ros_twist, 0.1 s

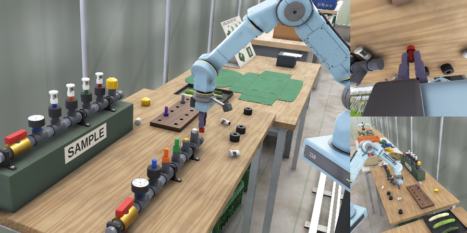R 523 -231 49, 0 0 -100, -71 -71 0, 11. Base. Camera 1078 882 571, -35 -86 -37, -93 36 5

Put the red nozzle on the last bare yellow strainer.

twist: {linear: {x: 0.059, y: 0.066, z: 0.189}, angular: {x: 0.00, y: 0.00, z: 0.00}}
gripper: {position: 0.008}
cmd_vel: {linear: {x: 0.000, y: 0.000}, angular: {z: 0.00}}
